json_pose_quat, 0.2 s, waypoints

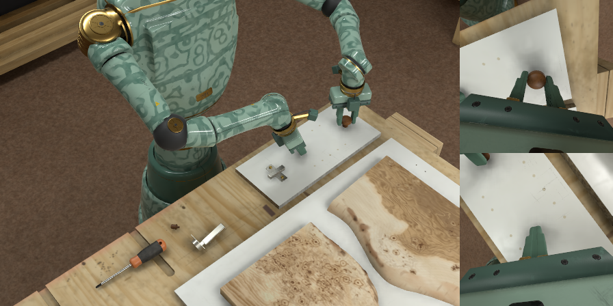R 434 124 930, 18 40 -90, 91 -41 0, 0. L 441 302 942, 0 0 -100, 52 85 0, 32. Base. Camera 1263 -820 2274, -52 43 -74, 64 76 -1
{"right": {"position": [0.434, 0.124, 0.930], "rotation": [0.122, -0.817, -0.530, -0.192], "gripper": 0.000}, "left": {"position": [0.441, 0.302, 0.942], "rotation": [0.001, 0.270, 0.963, 0.002], "gripper": 0.032}, "base": [0.000, 0.000, 0.000]}

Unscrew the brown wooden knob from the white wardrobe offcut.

{"right": {"position": [0.435, 0.124, 0.923], "rotation": [0.121, -0.818, -0.530, -0.189]}, "left": {"position": [0.440, 0.301, 0.943], "rotation": [0.000, 0.274, 0.962, 0.001], "gripper": 0.046}}
